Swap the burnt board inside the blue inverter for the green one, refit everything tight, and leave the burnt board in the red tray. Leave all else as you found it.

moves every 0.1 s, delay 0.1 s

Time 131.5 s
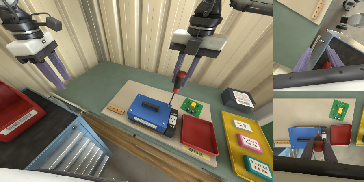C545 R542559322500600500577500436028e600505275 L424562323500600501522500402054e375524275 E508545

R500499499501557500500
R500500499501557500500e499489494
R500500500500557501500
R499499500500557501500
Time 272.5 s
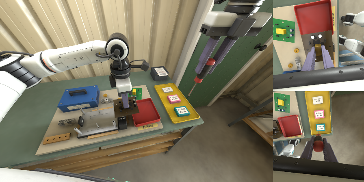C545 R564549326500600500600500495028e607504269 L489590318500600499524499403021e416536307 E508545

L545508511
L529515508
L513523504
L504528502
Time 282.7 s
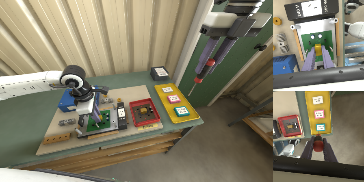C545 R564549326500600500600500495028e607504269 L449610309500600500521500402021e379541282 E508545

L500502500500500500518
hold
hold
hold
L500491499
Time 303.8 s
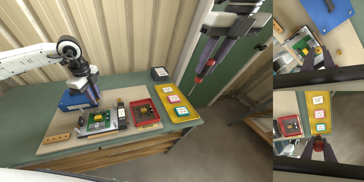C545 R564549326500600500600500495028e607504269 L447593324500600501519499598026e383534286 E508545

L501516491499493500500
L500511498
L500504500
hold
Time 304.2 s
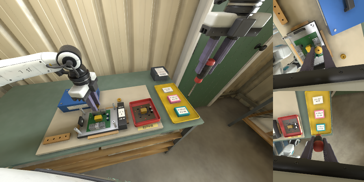C545 R564549326500600500600500495028e607504269 L447599319500600500507500600026e381535284 E508545

hold
L500504500
L500507500
L500508500
L500507500
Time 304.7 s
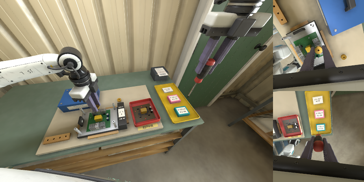C545 R564549326500600500600500495028e607504269 L447600319500600500507500600026e381536284 E508545

L500506500
L500505500
L500503500
L500501500
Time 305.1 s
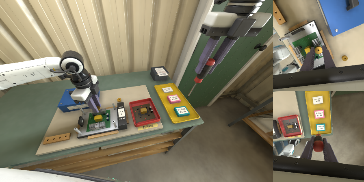C545 R564549326500600500600500495028e607504269 L447603319500600500507500600026e381537284 E508545

hold
hold
L500502500
L500504500500504499500
L500503500500524499500
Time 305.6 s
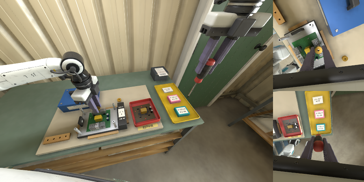C545 R564549326500600500600500495028e607504269 L447604319500600500507500600026e381537284 E508545

L500502500500546500500
L500502500500556500500
L500502500500558500500e501498501
L500502500501559500500
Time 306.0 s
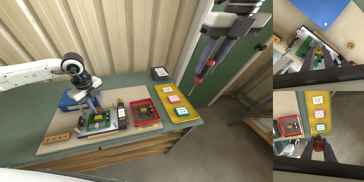C545 R564549326500600500600500495028e607504269 L447604320500600500561500579026e381538284 E508545

L500502500501559500500
L500502500500558500500
L500502500500558500500
L500502500500559500500e501498501
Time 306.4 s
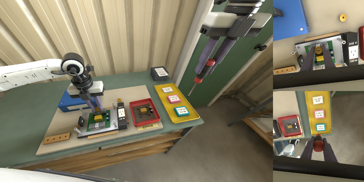C545 R564549326500600500600500495028e607504269 L447604320500600500600500503026e381538284 E508545

L500502500500559500500
L500502500500558500500
L500502500500558500500
L500502500500559500500
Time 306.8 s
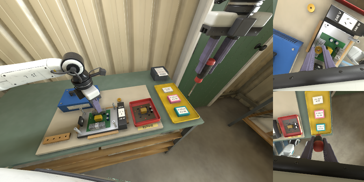C545 R564549326500600500600500495028e607504269 L447604320500600500565500424026e381537284 E508545

L500502500500559500500e500499500
L499502500500558500500
L499502500500558500500
L499502500500558500500
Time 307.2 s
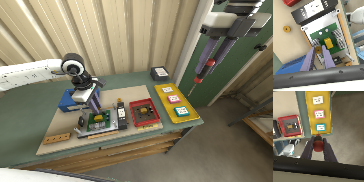C545 R564549326500600500600500495028e607504269 L447605319500600500482500402026e381538284 E508545

L499502500500559500500e501497501
L499502500500559500500
L499502500500558500500
L499502500500558500500
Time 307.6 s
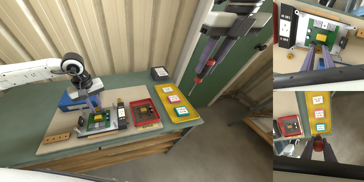C545 R564549326500600500600500495028e607504269 L447604319500600500412500453026e381537284 E508545

L500502500500558500500
L500502500500558500500e501498501
L500502500500555500511
L500502500500534500500
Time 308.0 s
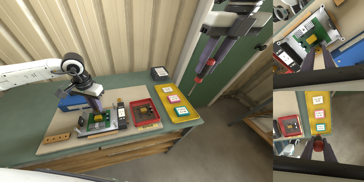C545 R564549326500600500600500495028e607504269 L447604319500600500408500538026e381537284 E508545

L500502500500512500500
hold
L500500500500496500500
L500499500500475500500
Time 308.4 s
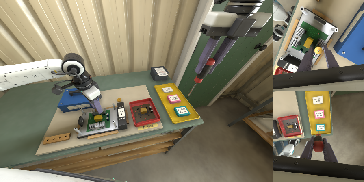C545 R564549326500600500600500495028e607504269 L447605319500600500424500565037e381537284 E508545

L500498500500453500500
L500498500500443500500
L500499500500442500500e501498501
L500500500500442500500
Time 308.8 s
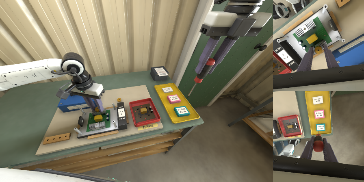C545 R564549326500600500600500495028e607504269 L447604319500600500401500510037e381537284 E508545

L500500500500442500500
L499501500500442500500
L500500500500442500500
L500500500500442500500e500498500
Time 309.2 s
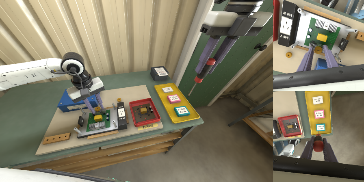C545 R564549326500600500600500495028e607504269 L447604319500600500429500429037e381537284 E508545

L500500500500442500500
L500500500500442500500
L500500500500442500500
L500500500500442500500e500499500
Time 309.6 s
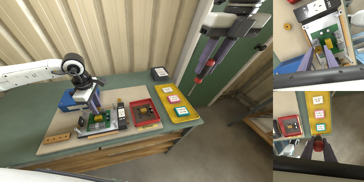C545 R564549326500600500600500495028e607504269 L447605319500600499521500402037e381538284 E508545

L500500500500442500500
L500500500500442500500
L500500500500442500500
L500500500500442500500e500498500
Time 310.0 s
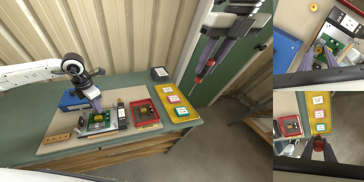C545 R564549326500600500600500495028e607504269 L447604319500600499589500455037e381538284 E508545

L500500500500442500500
L500500500500442500500
L500500500500442501500
L500500500500442501500
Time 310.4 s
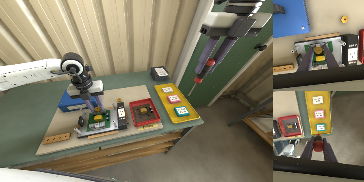C545 R564549326500600500600500495028e607504269 L447604319501600500595499531037e381538284 E508545

L500500500500442500500e500499500
L500500500500442500500
L500500500500446500463
L500500500500467500500
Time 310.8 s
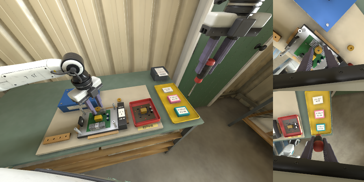C545 R564549326500600500600500495028e607504269 L447604319500600500536500593037e381538284 E508545

L500500500500489500500
L500500500500498500500
hold
hold
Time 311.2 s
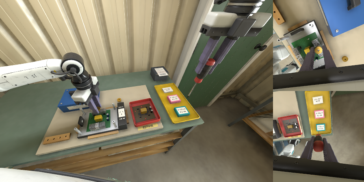C545 R564549326500600500600500495028e607504269 L447604319500600500507500600026e381538284 E508545

L500500500500504500500
L500500500500525500500
L500500500500547500500e501497501
L500500500500556500500
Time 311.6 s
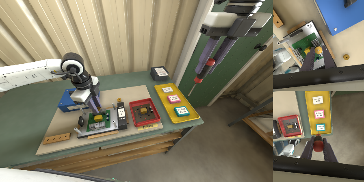C545 R564549326500600500600500495028e607504269 L447604319500600500523500597026e381538284 E508545

L500500500500558500500
L500500500500558500500
L500500500500558500500e501498501
L500500499500558500500
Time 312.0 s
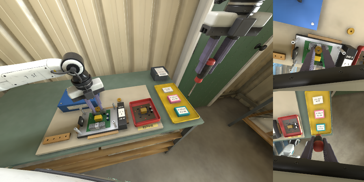C545 R564549326500600500600500495028e607504269 L447604319500600500594500535026e381537284 E508545

L500500499500558500500
L500500499500558500500
L500500499500558500500
L500500500500558500500e501497501
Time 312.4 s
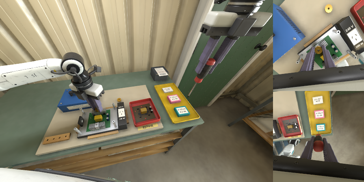C545 R564549326500600500600500495028e607504269 L447604319500600500586500449026e381538284 E508545

L500500500500558500500
L499500500500558500500
L499500500500559500500
L499500500500558500500
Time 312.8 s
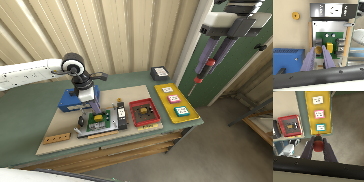C545 R564549326500600500600500495028e607504269 L447604319500600500526500403026e381537284 E508545

L499500500500558500500e500498500
L499500500500558500500
L499500500500558500500
L499500500500558500500
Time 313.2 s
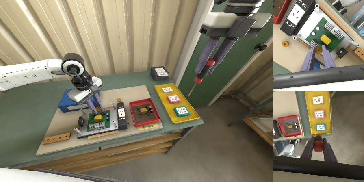C545 R564549326500600500600500495028e607504269 L447605319500600500441500419026e381537284 E508545

L499500500500558500500e500499500
L500500500500558500500
L500500500500558500500
L500500500500558500500e501498501
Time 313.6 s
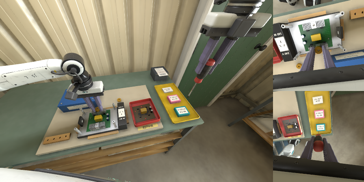C545 R564549326500600500600500495028e607504269 L447605319500600500400500495026e381537284 E508545

L500500500500554500500
L500500500500534500500
hold
hold
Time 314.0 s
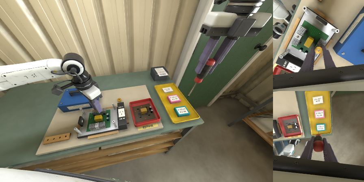C545 R564549326500600500600500495028e607504269 L447604319500600500422500563026e381537284 E508545

L500500500500500500500
L500500500500500500512
hold
hold
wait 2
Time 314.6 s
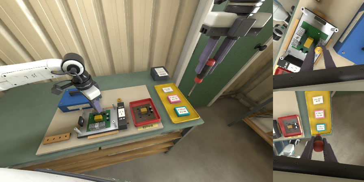C545 R564549326500600500600500495028e607504269 L447604319500600500423500564036e381537284 E508545

hold
L500500500500496500500
L500500500500476500500
L500500500500454500500
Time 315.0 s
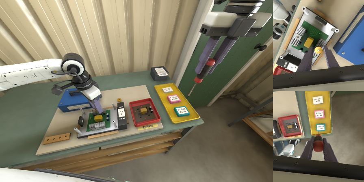C545 R564549326500600500600500495028e607504269 L447604319500600500419500558038e381537284 E508545

L500500500500444500500e501498501
L500500500500442500500
L500500500500441500500
L500500500500442500500
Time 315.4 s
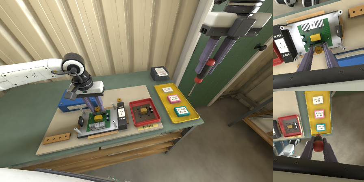C545 R564549326500600500600500495028e607504269 L447604319500600500403500478038e381537284 E508545

L500500500500442500500
L500500500500442500500e498497499
L500500500500442500500
L500500500500442500500
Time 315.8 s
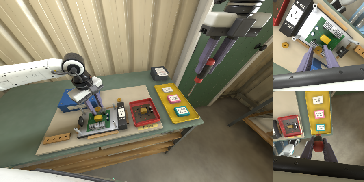C545 R564549326500600500600500495028e607504269 L447604319500600500456500410038e381537284 E508545

L500500500500442500500
L500500500500442500500
L500500500500442500500
L500500500501442500500e499499499
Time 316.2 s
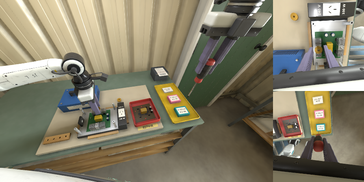C545 R564549326500600500600500495028e607504269 L447604319500600499542499409038e381538284 E508545

L500500500501442500500
L500500500500442500500
L500501500500442500500e499498500
L500500500500442500500
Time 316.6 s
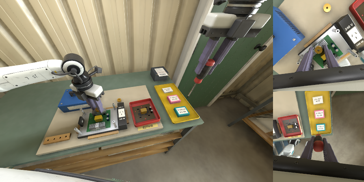C545 R564549326500600500600500495028e607504269 L447605319500600500597500476038e381538284 E508545

L500499500500442500500
L500500500500442500500
L500501500500442500500
L500500500500442500500
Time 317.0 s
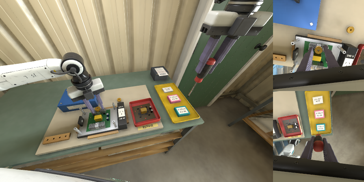C545 R564548326500600500600500495028e607504269 L447604319500600500580500560038e381537284 E508545

L500500500500442500500e500499500
L500500500500446500462
L500500499500467500500
L500500500500489500500
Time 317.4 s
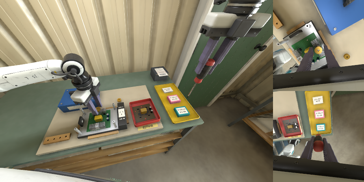C545 R564549326500600500600500495028e607504269 L447605319500600500511500599038e381538284 E508545

hold
L500500500500500500500
hold
L500500500500504500500
L500500500500525500500
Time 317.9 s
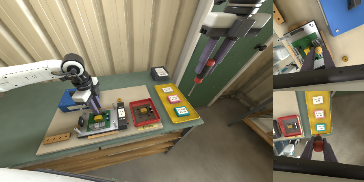C545 R564549326500600500600500495028e607504269 L447605319500600500507500600025e381538284 E508545

L500500500500547500500
L500500500500556500500e499496500
L500500500500557500500
L500500500500558500500
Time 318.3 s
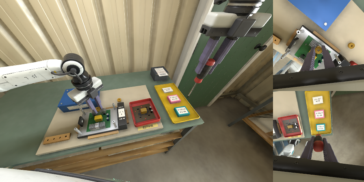C545 R564549326500600500600500495028e607504269 L447604319500600500561500579024e381537284 E508545

L500500500500558500500
L500500500500558500500
L500500500500558500500
L500500500500558500500e501497501
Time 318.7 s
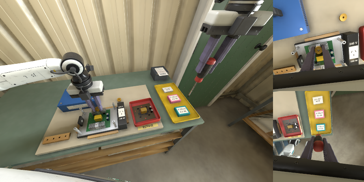C545 R564548326500600500600500495028e607504269 L447604319500600500600500491024e381537284 E508545

L500500500500558500500
L500500500500558500500
L500500500500558500500
L500500500500559500500
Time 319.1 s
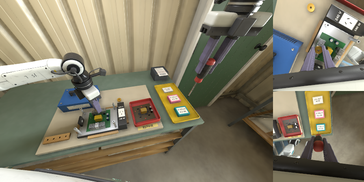C545 R564549326500600500600500495028e607504269 L447604319500600500565500424024e381537284 E508545

L500500500500559500500e501497501
L500500500500558500500
L500500500500558500500
L500500500500558500500
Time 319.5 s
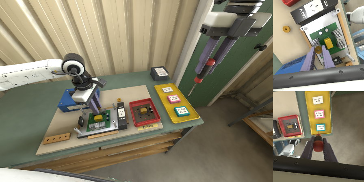C545 R564549326500600500600500495028e607504269 L447605319500600500481500402024e381537284 E508545

L500500500500558500500
L500500500500558500500e498497499
L500500500500558500500
L500500500500558500500
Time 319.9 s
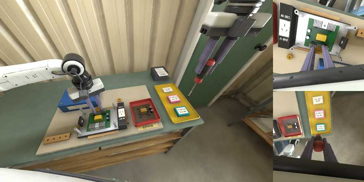C545 R564549326500600500600500495028e607504269 L447605319500600500407500463024e381537284 E508545

L500500500500558500500
L500500500500558500500
L500500500500554500513
L500500500500533500500e501497501
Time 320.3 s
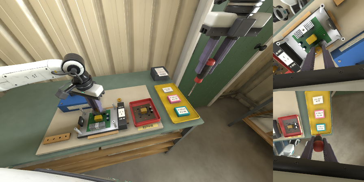C545 R564549326500600500600500495028e607504269 L447605319500600500408500539024e381537284 E508545

L500500500500511500500
L500500500500502500500
hold
hold
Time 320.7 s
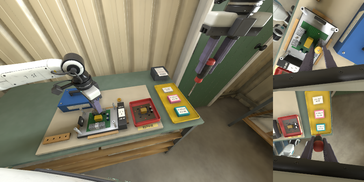C545 R564549326500600500600500495028e607504269 L447605319500600500423500564037e381536284 E508545

L500500500500496500500
L500500500500475500500
L500500500500453500500
L500500500500444500500
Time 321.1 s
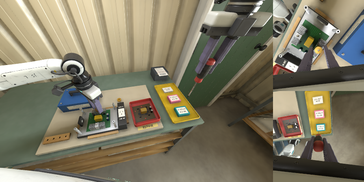C545 R564549326500600500600500495028e607504269 L447605319500600500409500542037e381537284 E508545

L500500500500442500500
L500500500500442500500e501498501
L500500500500442500500
L500500500500442500500
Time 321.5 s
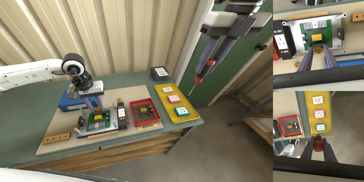C545 R564549326500600500600500495028e607504269 L447605319499600500406499467037e381537284 E508545

L500500500500442499500
L500500500500442499500e499497499
L500500499500442500500
L500499500500442500500
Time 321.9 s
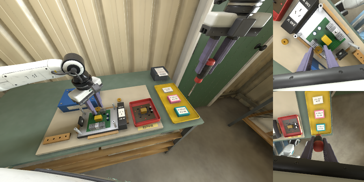C545 R564549326500600500600500495028e607504269 L447605319500600500466500406037e381537284 E508545

L500500500500442500500
L499500500500442500500
L500500500500442500500
L500500500500442500500
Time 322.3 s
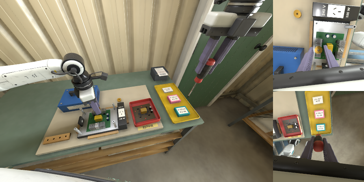C545 R564549326500600500600500495028e607504269 L447605319500600500561500421037e381538284 E508545

L500500500500442500500e500498500
L500500500500442500500
L500500500500442500500
L500500500500442500500
